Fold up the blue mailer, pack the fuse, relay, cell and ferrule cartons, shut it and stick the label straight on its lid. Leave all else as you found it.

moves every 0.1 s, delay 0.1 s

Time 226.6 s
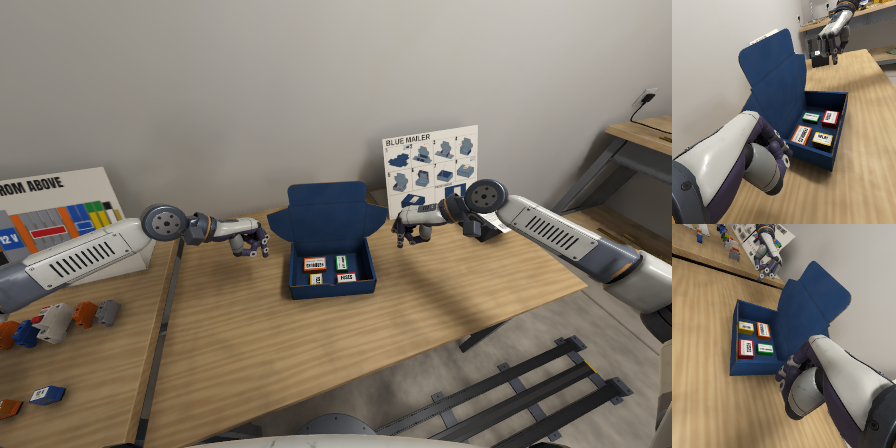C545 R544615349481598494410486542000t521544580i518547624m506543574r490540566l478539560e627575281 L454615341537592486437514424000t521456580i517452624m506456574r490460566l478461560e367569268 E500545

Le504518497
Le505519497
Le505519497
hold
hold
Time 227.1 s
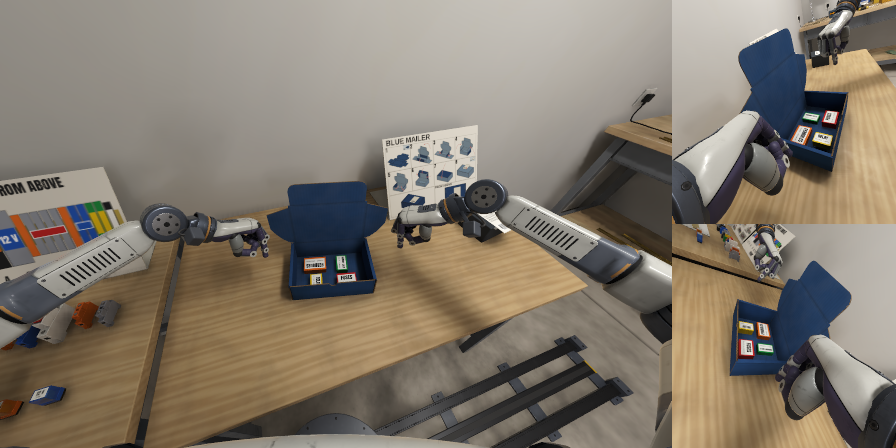C545 R544615349481598494410486542000t521544580i518547624m506543574r490540566l478539560e627575281 L454615341537592486437514424000t521456580i517452624m506456574r490460566l478461560e369579266 E500545

hold
hold
R483508491499510505500 L497500506498494497500
R466515482498519510500e505505488 L493501511496488494500
R456519478499520511500 L491501513495484492500
R453517481502514507500 L491501513495484492500
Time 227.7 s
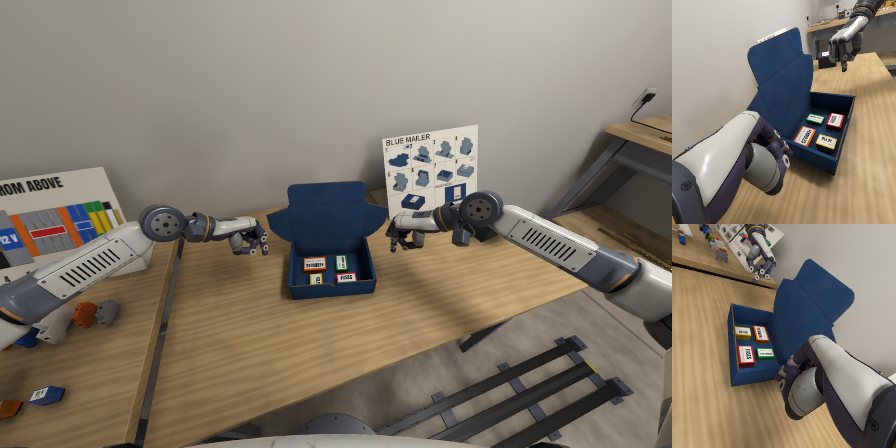C545 R537618345475597495418481554000t521544580i518547624m506543574r490540566l478539560e628577278 L453615344542590487444514419000t521456580i517452624m506456574r490460566l478461560e369580265 E500545

R449516486507502499500 L491502514495484492500
R448516494511492491500 L491502515495484492500
R450519502510489488500 L492502514495484492500
R454523506508491490500 L492501513495484493500
R463529511504495493500 L492501513495484493500
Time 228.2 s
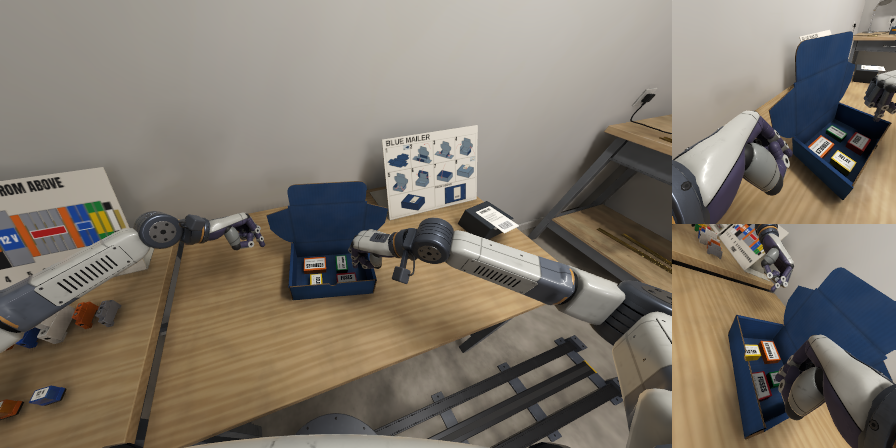C545 R512627340478597507418478552000t521544580i518547624m506543574r490540566l478539560e616587288 L449616351558581493471512405000t521456580i517452624m506456574r490460566l478461560e368580263 E500545

R471534514501498496500 L493501513495484492500
R481538514e475515511 L493502513495484492500
R488539510 L493501513495484492500
R495533505 L493501513495484493500
R499525502500500500500 L493501511496485493500
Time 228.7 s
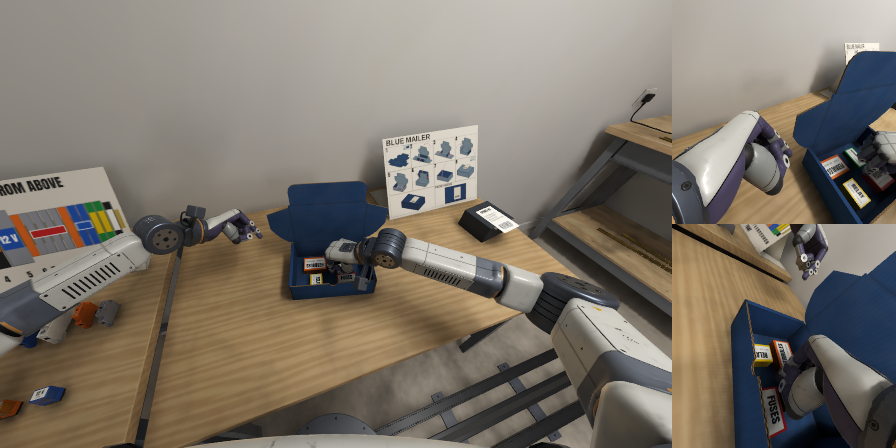C545 R499645346485598509414482548000t521544580i518547624m506543574r490540566l478539560e601595296 L445616358569572504501505400000t521456580i517452624m506456574r490460566l478461560e368580262 E500545

R500514501 L496501507497491495500
R501507500 L498500503499496498500
Ri499502501
Ri499503501
hold
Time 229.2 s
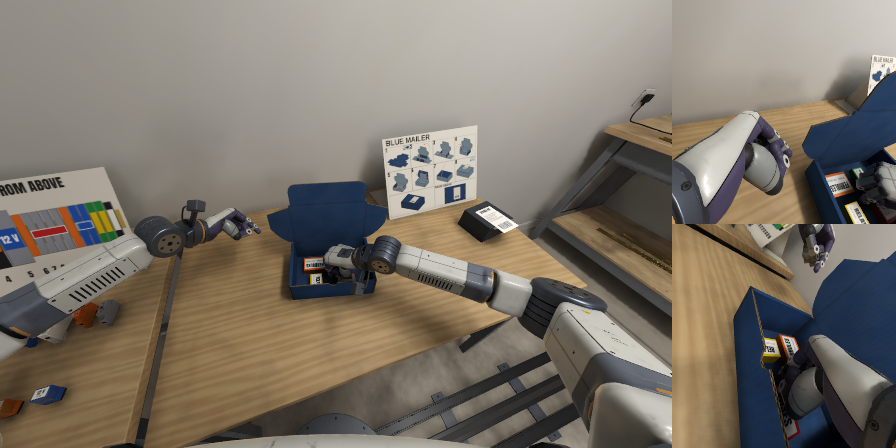C545 R498650347484598509414481547000t521544580i518546624m506543574r490540566l478539560e600598296 L444616362572568512515500401000t521456580i517452624m506456574r490460566l478461560e368582262 E500545

hold
Ri499504501
Rt501501500 L500501502
Ri499505501
hold
L500501501
hold
Ri499506502
L504501508
L512501520499501500500
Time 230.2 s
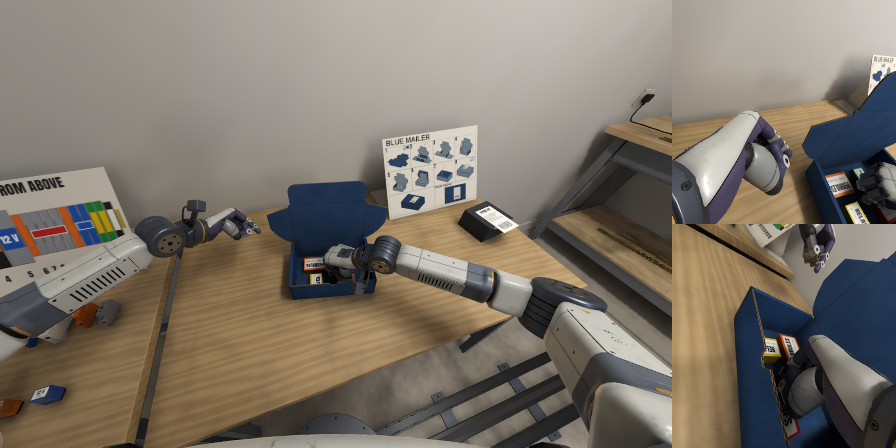C545 R498650347484598509414482547000t521544580i517546624m506543574r490540566l478539560e600598296 L444616362572568512515501401000t521456580i517452624m506456574r490460566l478461560e368582262 E500545

Ri499506502 L520501521
Ri499506502 L525501509500500500500
Rt499499500i498507502 L523501490
L516502474500498499500i499497501
Ri498508502 L513505467501497499500
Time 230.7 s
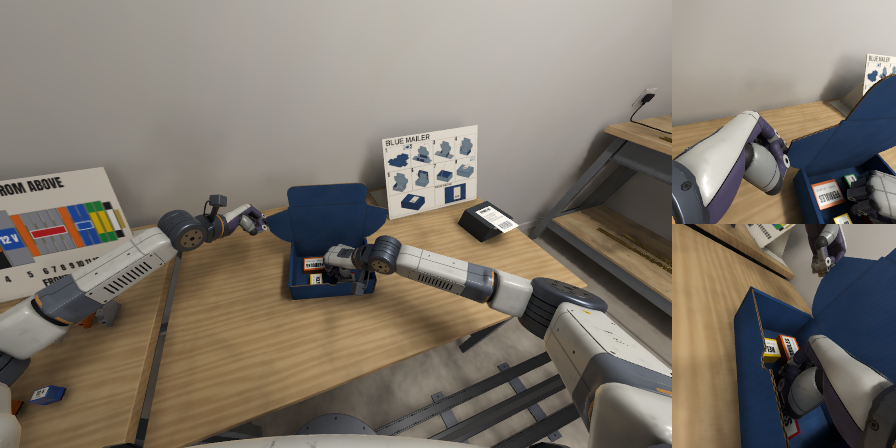C545 R498650347484598509414481547000t521544580i517547624m506543574r490540566l478539560e600598296 L454616365572568511515500401000t521456580i517451625m506456574r490460566l478461560e373588269 E500545

L517506466502496498500i500498501
L526506471505493498500i500501500
L535505479509490498500
Rt501500500i498509503 L538501493512489499500i501505498
L538497506514488500500i501507498
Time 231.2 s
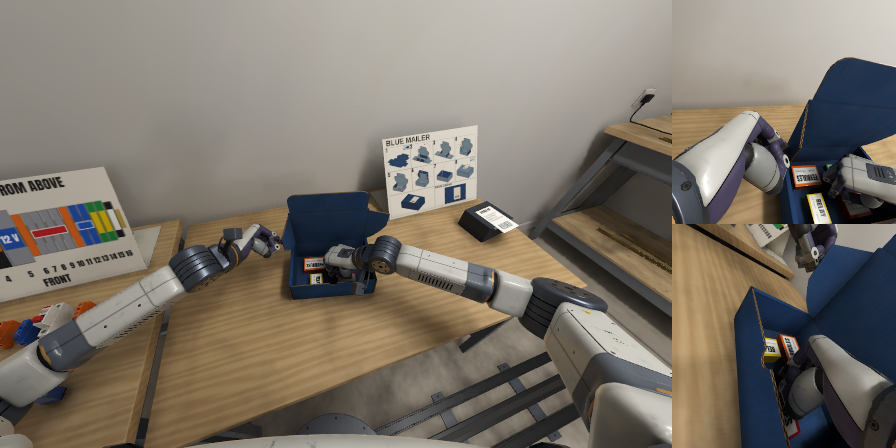C545 R498650347484598509414482547000t521544580i517546624m506543574r490540566l478539560e600598296 L466618351572564527527509404000t521456580i516446626m506456574r490460566l478461560e376598259 E500545

L534495518514488502500i502509497e553551508
Ri498507502 L528496528513488504500i502509497e552540514
L521499535512490505500i501505498e547529517
Ri498507502 L515503539510493505500i500502499e540519517
Rt499500500 L509504533508495504500i500499500e528511514
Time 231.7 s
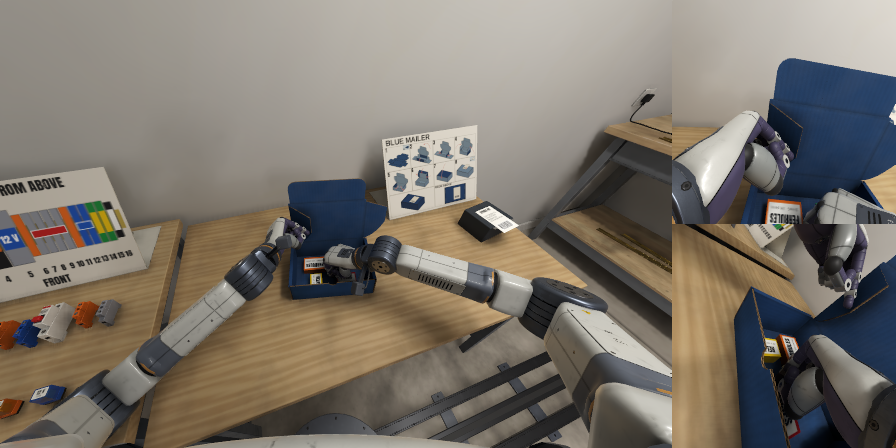C545 R498650347484598509414481547000t522544580i517547624m506543574r490540566l478539560e600598296 L479616363561558554544532416000t521456580i519459622m506456574r490460566l478461560e399621263 E500545

L504503517i499498501
Li499497501
L500501502i499497501
Li499496501
Li499496502
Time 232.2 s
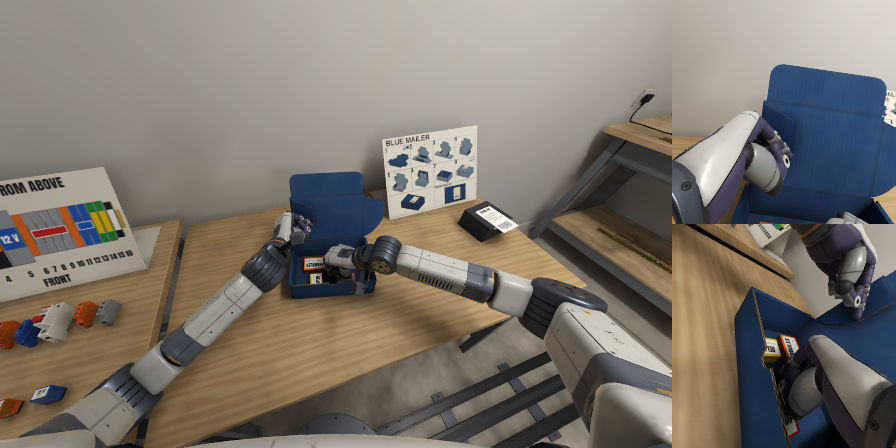C545 R498650347484598509414481547000t521544580i517548624m506543574r490540566l478539560e600598296 L481617370557557559545538419000t521456580i518457622m506456574r490460566l478461560e407623266 E500545

Li499496502
hold
R502494499 L498500494498501499500i499495501
R504474496499501499500 L495499481495503497500i499495501m499500500
R508457493500501500500i500501500 L491499472493504497500
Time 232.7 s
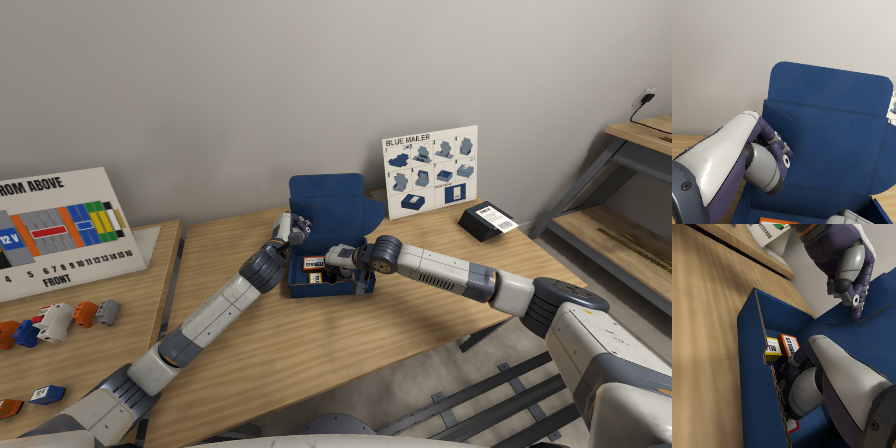C545 R498649347485598509414482547000t521544580i517552626m506543574r490540566l478539560e600597296 L480616369558557558545537419000t521456580i517454624m506456574r490460566l478461560e406623266 E500545

R516453489501501501500i501496499 L487498469493505497500i499495501
R525458488500501502500i501496499 L483498472492507496500i499495501m501500500e462478486
R532465489498503504500i501496499 L477500478490508496500i499495501m501500500e456468489
R539472496492508506500i500497499 L471500486489509497500i499494501e453458493
R545480504485515508500 L468500493489510497500i499497501e454451496
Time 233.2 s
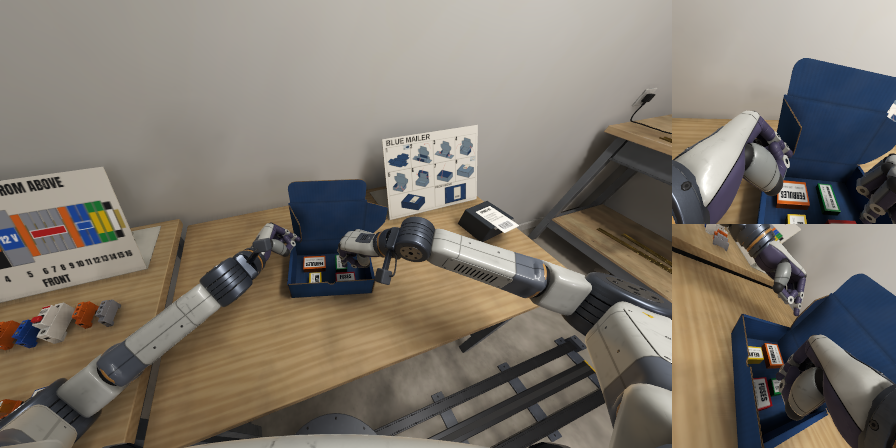C545 R510627341481598508417479552000t521544580i517549625m506543574r490540566l478539560e612588292 L472616353568561541537520409000t521456580i517453624m506456574r490460566l478461560e389614258 E500545

R542487510483517509500 L476500493494514504500i500498501
R533493511487514509500 L491503488501521513500i500501500
R525496511490511508500 L504505483507526520500
R523496512491510507500 L508505481509528522500
R522496511492510506500 L509505480509528522500
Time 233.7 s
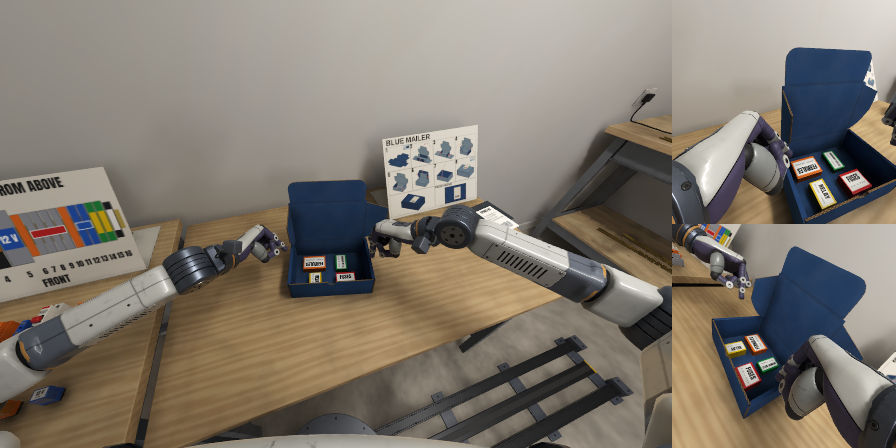C545 R527621345466594492435483575000t521544580i517548625m506543574r490540566l478539560e624581281 L465618346564575518501522403000t521456580i517453624m506456574r490460566l478461560e372591259 E500545

R523496511492510506500 L509506479509528522500
R522496511492510507500 L513507480509527522500
R521496513492510507500 L518507484509526522500
R518497515493510507500e504495496 L528509491509524520500
R515498517494511507500 L539512499510520519500
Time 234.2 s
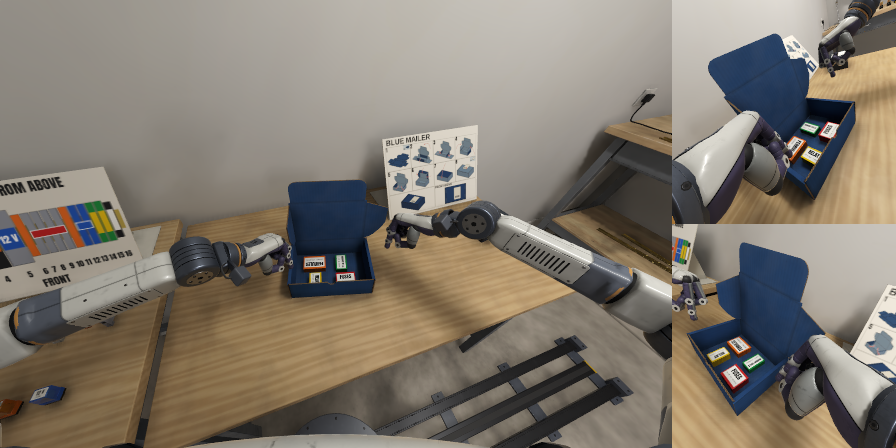C545 R538618352453587486452488587000t521544580i517548625m506543574r490540566l478539560e628579277 L471622336536593507447527419000t521456580i517453624m506456574r490460566l478461560e370581267 E500545

R512499519494512507500 L545517506509515517500
R510500521494512508500 L545521512507511514500
R509499522495511508500 L539527517504507510500
R508499523496512507500 L532532520501503506500
R508499523496512507500 L522537518499501502500
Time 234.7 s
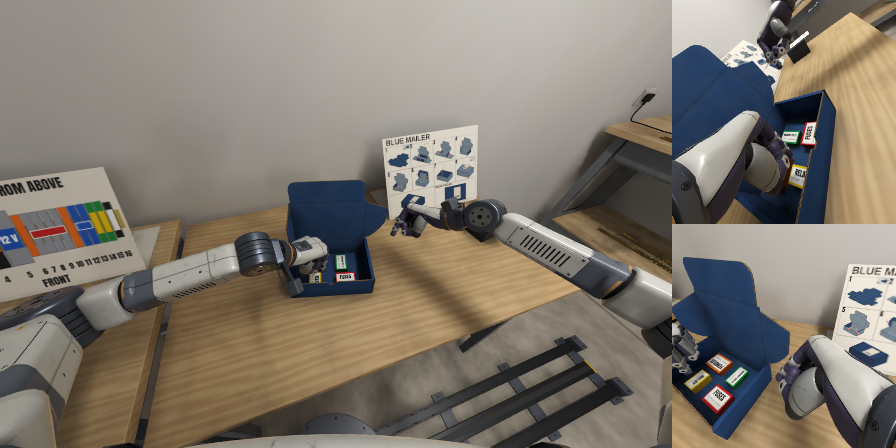C545 R543617362439578488472492596000t521544580i517548625m506543574r490540566l478539560e627580277 L492633341514598512425519436000t521456580i517453624m506456574r490460566l478461560e388592287 E500545

R508499522495512507500 L513540514e518515506
R508499521495512507500 L506536509
R508499522495512507500 L502530504
R506499517497509506500 L500519501
hold
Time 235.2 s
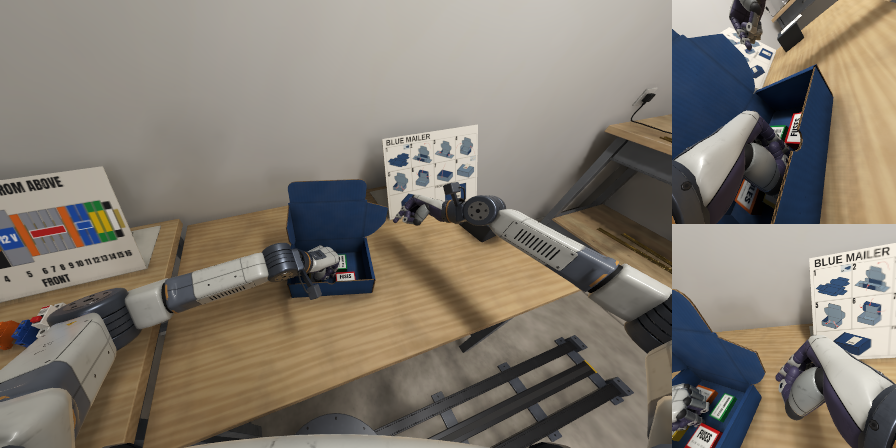C545 R547616374428569496494499600000t521544580i517548625m506543574r490540566l478539560e625581280 L497649347514598512425518437000t521456580i518455624m506456574r490460566l478461560e398599291 E500545

hold
hold
Li500497501
hold
R492501504499501500500
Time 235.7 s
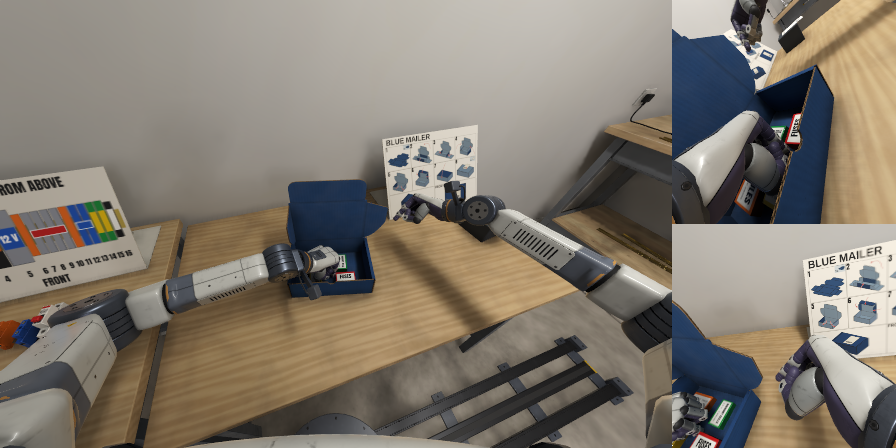C545 R547616375427568497496499600000t521544580i517548625m506543574r490540566l478539560e625582280 L497649347514598512425519437000t521456580i518455624m506456574r490460566l478461560e398600291 E500545

R480501509499502500500 L499508499i499496501
R473501504500503500500e492499512
R477500492
R486501478500502500500
R493503469500502501500 Li499495502
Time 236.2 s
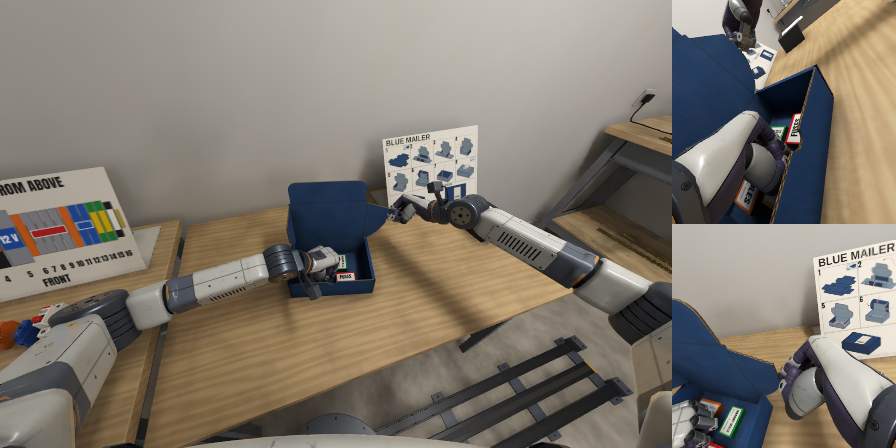C545 R538616374427568500499499600000t521544580i517548625m506543574r490540566l478539560e623582284 L497650347514598512425519437000t521456580i518455623m506456574r490460566l478461560e398600291 E500545

R492506466501503502500
R486506466503505503500i500499500
R475505470506507503500e498528480 Li499494502
R467503478509509503500e483549481 Li499493502
R464500491512511503500i501496499e469559487 Li499492502
